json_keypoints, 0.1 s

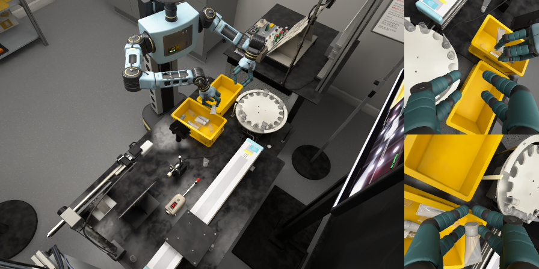R 509 -35 961, 25 35 -90, 62 66 43, 3, tips 19 -11 129, 19 8 128, -19 16 131, -19 -17 130. L 526 117 1049, 17 -46 -87, -67 -70 24, 32, tips 19 24 131, 19 -24 131, -19 -24 131, -19 24 131. Base. Camera 1170 -691 2110, -40 35 -85, 60 80 5
{"right": {"points": [478.7, -76.8, 1069.4, 501.3, -42.5, 956.0, 515.8, -26.9, 966.0], "thumb": [18.6, -11.4, 129.0], "index": [18.6, 8.2, 127.9], "middle": [-18.6, 16.3, 130.5], "ring": [-18.6, -17.5, 130.1]}, "left": {"points": [505.5, 172.4, 1153.1, 508.8, 98.5, 1055.1, 543.8, 135.0, 1042.6], "thumb": [18.6, 24.0, 130.8], "index": [18.6, -24.3, 131.0], "middle": [-18.6, -24.3, 131.0], "ring": [-18.6, 23.8, 131.0]}, "base": [0.0, 0.0, 0.000]}

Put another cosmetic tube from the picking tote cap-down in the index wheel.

{"right": {"points": [449.4, -50.7, 1079.4, 480.8, -16.5, 968.2, 491.0, 1.0, 978.8], "thumb": [18.6, -11.3, 128.9], "index": [18.6, 7.6, 127.3], "middle": [-18.6, 8.0, 127.5], "ring": [-18.6, -10.1, 127.8]}, "left": {"points": [526.5, 137.3, 1171.9, 500.2, 64.7, 1076.3, 535.9, 98.3, 1055.7], "thumb": [18.6, 24.4, 130.8], "index": [18.6, -25.2, 130.9], "middle": [-18.6, -25.2, 130.9], "ring": [-18.6, 24.5, 130.9]}}
